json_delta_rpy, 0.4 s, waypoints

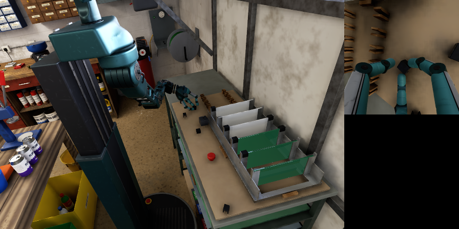R 322 459 40, 56 -8 -82, -81 11 -57, 31, tips 0 -24 153, 20 12 153, -21 12 152. Base. Camera 307 -666 766, -10 82 -57, 99 3 -14

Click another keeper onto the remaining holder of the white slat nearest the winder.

{"arm": {"position": {"x": 0.0, "y": 0.2, "z": -3.1}, "rotation": {"roll": 0.1, "pitch": 0.0, "yaw": 0.0}, "grip": 0.12, "thumb": {"thumb_x": 0.0, "thumb_y": 7.4, "thumb_z": 0.0}, "index": {"index_x": -4.0, "index_y": -2.7, "index_z": 0.2}, "middle": {"middle_x": 5.8, "middle_y": -4.0, "middle_z": 0.2}}}
